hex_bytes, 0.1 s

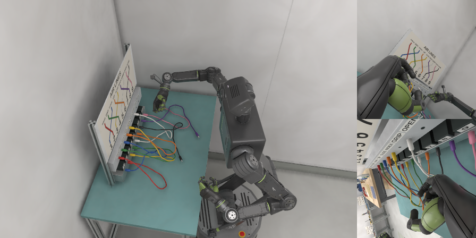R -135 1527 1346, 17 -6 -98, -60 79 -16, 17, tips 17 25 106, 17 69 108, 7 44 74, -10 40 66, -22 40 59. L 118 1496 869, -15 -9 98, 86 49 17, 17, tips 17 -25 106, 17 -69 108, 6 -44 75, -10 -40 66, -21 -39 59. Base. Camera 1746, -1 77 64, 100 2 0

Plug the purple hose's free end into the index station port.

78076481B8AE75E6D6D218008008008008008008008008008008008008008008008038047FF800800800D29800800800800800800800800800800800800800800800800800800
